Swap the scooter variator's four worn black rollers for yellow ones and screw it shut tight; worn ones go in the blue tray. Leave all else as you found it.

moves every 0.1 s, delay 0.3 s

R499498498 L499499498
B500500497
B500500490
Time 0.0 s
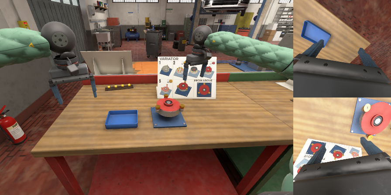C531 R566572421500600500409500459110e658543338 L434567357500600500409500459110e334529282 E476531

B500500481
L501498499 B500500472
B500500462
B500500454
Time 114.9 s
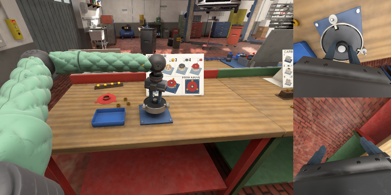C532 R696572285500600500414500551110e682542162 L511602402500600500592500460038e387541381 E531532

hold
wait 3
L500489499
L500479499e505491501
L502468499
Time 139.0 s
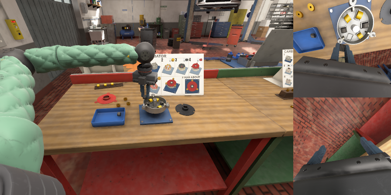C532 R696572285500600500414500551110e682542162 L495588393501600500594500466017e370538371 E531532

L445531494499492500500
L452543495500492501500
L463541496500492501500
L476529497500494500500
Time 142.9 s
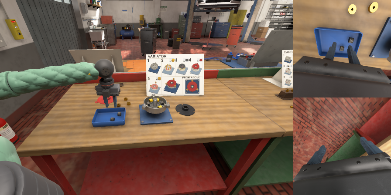C532 R697571286500600500414500551110e683542163 L450606399500600500600500496036e338556339 E531532

L484497564501495500500
L486499560501495501500
L486499560501495501500
L486499560501495500500
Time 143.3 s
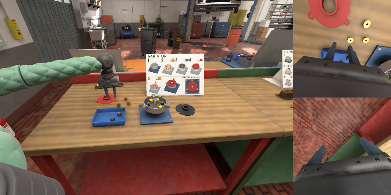C532 R697571286500600500414500551110e683542163 L444605424500600499600500504036e343553346 E531532

L486499559501495500500
L486498560501495500500e532491530
L487499559501495500500e534489529
L487499559502495501500
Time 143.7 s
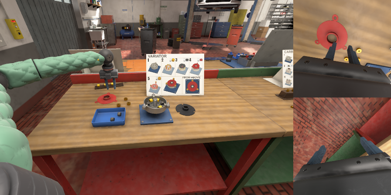C532 R697571286500600500414500551110e683542162 L439606447500600499599500510036e352550356 E531532

L486502558502495501500
L488508552501496500500
L491514540501496500500
L493517528501496501500
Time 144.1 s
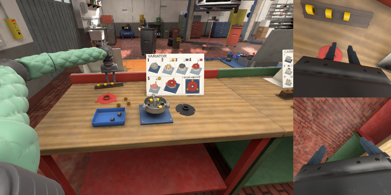C532 R696571285500600500414500551110e683542162 L432606477500600499598500519036e365546367 E531532

L495514515501497501500
L498507505
L499501501
hold
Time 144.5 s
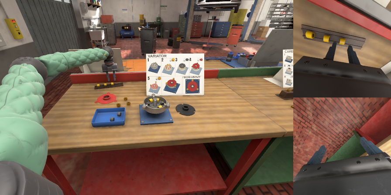C532 R696571285500600500414500551110e682542161 L429612493500600499597500525036e378547376 E531532

hold
hold
hold
hold
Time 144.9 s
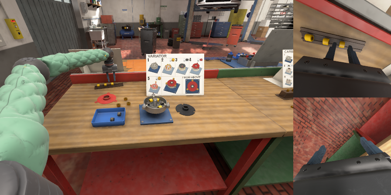C532 R696571285500600500414500551110e683542161 L428614494500600500597500525036e380548377 E531532

L500498498
L500498497
hold
hold
hold
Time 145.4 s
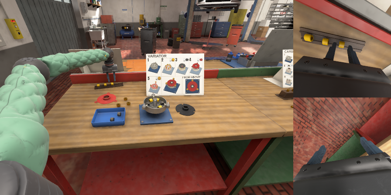C532 R696571285500600500414500551110e683542161 L428614494500600500597500525036e380548377 E531532

L499506498500499500500
L499513497500498500500
L499512498
L500506499501500500464
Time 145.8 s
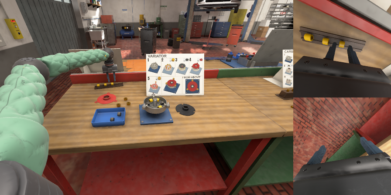C532 R696571285500600500414500551110e683542162 L428614494500600500597500525036e379548377 E531532

L500501499
L499499498500500500500
hold
L500498499
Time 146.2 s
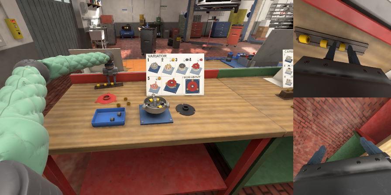C532 R696571285500600500414500551110e683542161 L428619494500600500596500527028e379549377 E531532

hold
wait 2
L501490498
L502480496500501500500
L507463489500504500500
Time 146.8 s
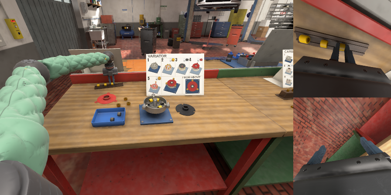C532 R696571285500600500414500551110e683542162 L428619494500600500596500527017e379550377 E531532

L514449481500506500500e497483496
L522443471500507500500e494481494
L530444461500508500500
L534461455499509500500
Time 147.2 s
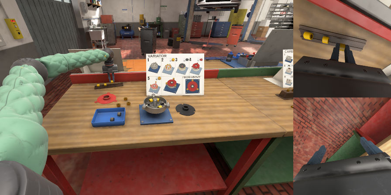C532 R696571285500600500414500551110e683542161 L430611492500600500597500524017e377547375 E531532

L537477453499509500500
L538490452499508500500
L538496451499508499500e498497498
L537499451499509499500
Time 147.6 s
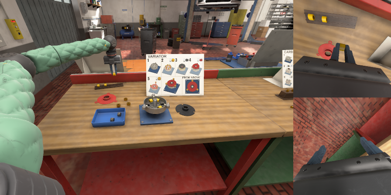C532 R696572285500600500414500551110e683542162 L441590477500600501599500512017e371542371 E531532

L538499450499509500500
L538499451499508500500
L538500451499509500500
L537500452499509499500e508497506
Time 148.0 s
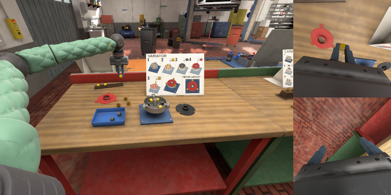C532 R696571285500600500414500551110e683542162 L458587456500600501600500499017e366540367 E531532

L537500452499508499500e510494507
L535499453499508500500e513494509
L538499451499508500500e517496512
L539499450499509500500e521494514
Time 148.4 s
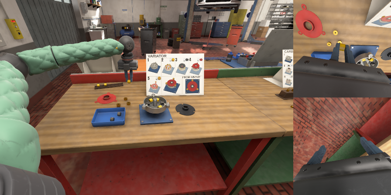C532 R696571285500600500414500551110e683542162 L472587438500600501599501488017e367540368 E531532

L538500451499509500500e521493514
L535500455500508499500e523493514
L532499457500508499500e524493514
L525501465499508500500
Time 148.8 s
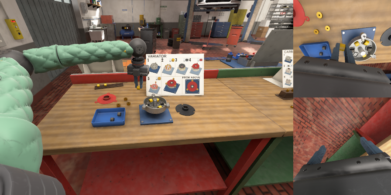C532 R696572285500600500414500551110e682542162 L490588415499600500597501474017e372538371 E531532

L517506476499508500500
L510518486
L503529494500502499500
L500531498
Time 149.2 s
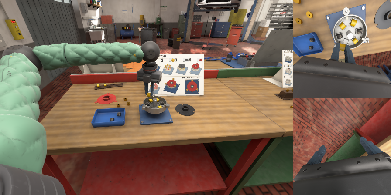C532 R696572285500600500414500551110e682542162 L504588397499600501593501462017e379535376 E531532

L499525499e505507504
L499514499
L499505500
hold
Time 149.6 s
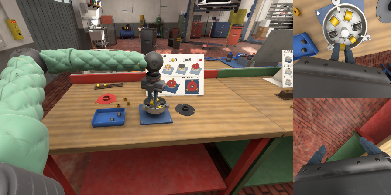C532 R696572285500600500414500551110e682542162 L507599393500600500591500458017e381539378 E531532

hold
hold
hold
hold
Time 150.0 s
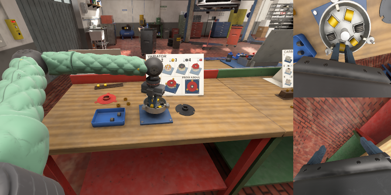C532 R696572285500600500414500551110e682542162 L507603394500600500591500458017e382540378 E531532

L497499500
L497500501
hold
L499499500
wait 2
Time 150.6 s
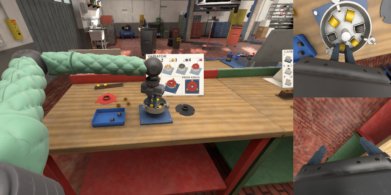C532 R696572285500600500414500551110e682542162 L507604394500600500591500458017e381540378 E531532

L498501499
L498503499
L499504499
L499504499
L499504500
L499504500
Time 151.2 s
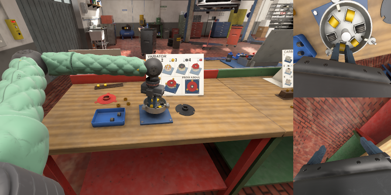C532 R696572285500600500414500551110e682542162 L507604394500600500591500458017e381540378 E531532

hold
L498500499
hold
hold
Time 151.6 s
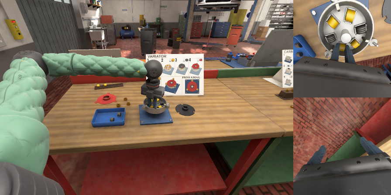C532 R696572285500600500414500551110e682542162 L507607394500600500591500458017e382541378 E531532

L499500500500500500510
L499500500500500500506
hold
hold
L498498499
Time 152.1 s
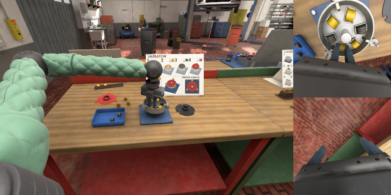C532 R696572285500600500414500551110e682542162 L507607394500600500591500458017e382541378 E531532

L498490499
L499481500
L499468500500501500500
L497460501500504500500e505487500
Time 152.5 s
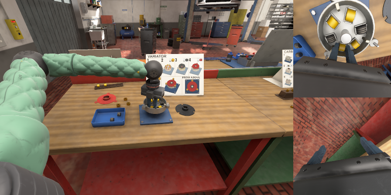C532 R696572285500600500414500551110e682542162 L507607394500600500591500458023e381541378 E531532

L493467508500519500500e499489498
L488484515500538500500e498498498
L487501517500547500500e497505499
L488512515500549500500
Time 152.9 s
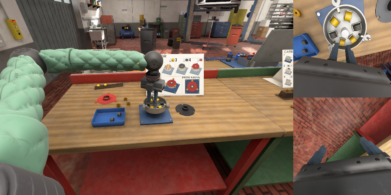C532 R696572285500600500414500551110e682542162 L507597394500600500590500457023e381537377 E531532

L492519510500546500500
L496521504500537500500
L498517500500524500500
L499508499500510500500
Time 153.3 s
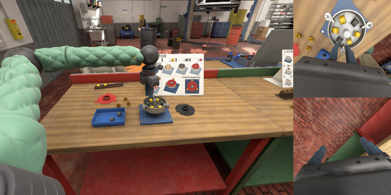C532 R696571286500600500414500551110e682542162 L502593401500600500544500410023e378538376 E531532

L499502499
hold
hold
L499500500
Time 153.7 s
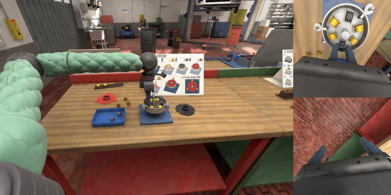C532 R696572285500600500414500551110e682542162 L502600402500600500508500400023e378542376 E531532

L499504500
L499508500
L498509499e505501503
L498509499e505501503
L499507500e504502503
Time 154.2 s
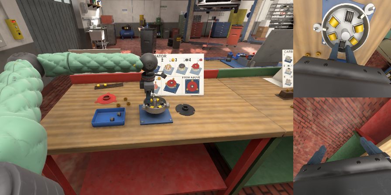C532 R696572285500600500414500551110e682542162 L502602402500600500508500400023e378542376 E531532

L499505500500500500477e504500503
Le504501503
hold
hold
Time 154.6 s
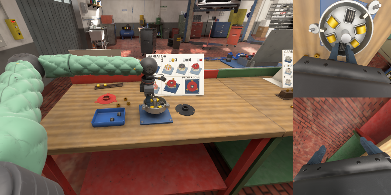C532 R696572285500600500414500551110e682542162 L502606402500600500509500400023e378543376 E531532

hold
hold
L499490499
L499479499
L498464499
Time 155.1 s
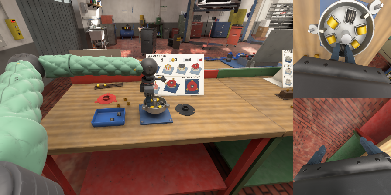C532 R696572285500600500414500551110e682542162 L502606402500600500509500400017e378543376 E531532

L497455499500501500500e503486500
L491465499500505500500e497488497
L482481497500510500500
L467493496500514500500
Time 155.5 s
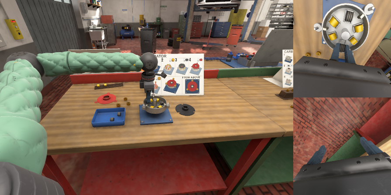C532 R696572285500600500414500551110e682542162 L502598402500600500509500400017e377541376 E531532

L454498494500516500500
L445499493500516500500
L440499492500516500500
L438504492500517500500
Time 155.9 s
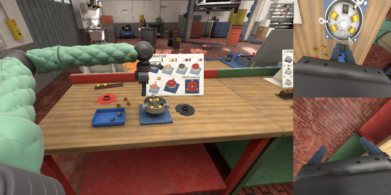C532 R696572285500600500414500551110e682542162 L494588401500600500495500400017e370539371 E531532

L437513491499517501500
L441529492499516501500
L449542493500516500500
L461541494500516500500
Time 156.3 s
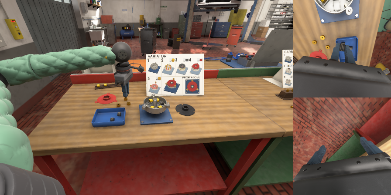C532 R696571285500600500414500551110e683542162 L469589398501600501470501405017e351548354 E531532

L474532496500514500500
L487518498500508500500
L496506499
L499500499
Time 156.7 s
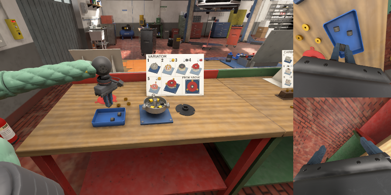C532 R697571286500600500414500551110e683542163 L449603395500600500450500413017e336556336 E531532

hold
hold
hold
hold
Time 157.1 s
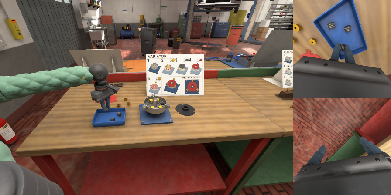C532 R697572286500600500414500551110e683542163 L444610395500600500441500419017e334557333 E531532

L500499499
L501499499
hold
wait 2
L500507498
